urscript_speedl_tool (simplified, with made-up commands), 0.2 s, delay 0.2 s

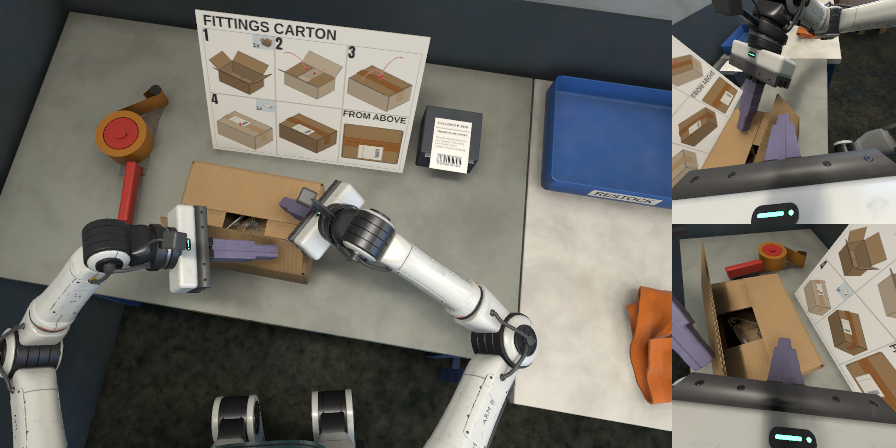R -92 873 286, -53 74 42, 61 0 79, 0. L -118 820 183, 79 61 10, 12 0 -99, 0. Base. Camera 995, 0 96 27, 100 0 0

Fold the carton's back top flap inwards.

right: speedl(in_tool([0.000, 0.000, 0.000, 0.00, 0.00, 0.00]), a=5)
right: rq_move(255)
left: speedl(in_tool([-0.056, -0.061, 0.069, 0.00, 0.00, 0.00]), a=5)
left: rq_move(255)
set_base([0.000, 0.000, 0.00])
